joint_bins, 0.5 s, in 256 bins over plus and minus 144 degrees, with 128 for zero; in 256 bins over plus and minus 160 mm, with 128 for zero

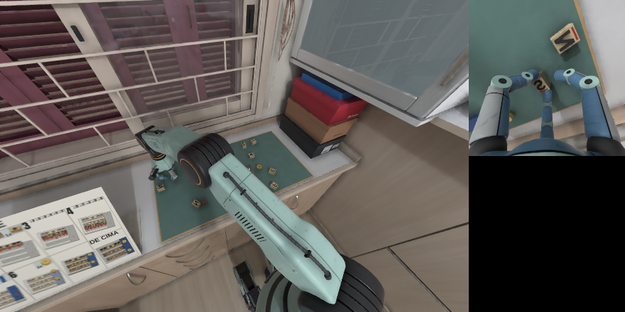R joints -26 56 51 -5 64 0, 577 297 37, 0 1 -100, 88 47 0, 32, tips 0 -24 146, 19 11 146, -21 13 146. Torso joints 188. Base. Camera 49 179 685, 60 -26 -75, -40 -92 0

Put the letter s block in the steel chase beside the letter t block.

130 117 142 128 125 144 25 128 128 128 128 128 128 128 127 127 128 128 128 128
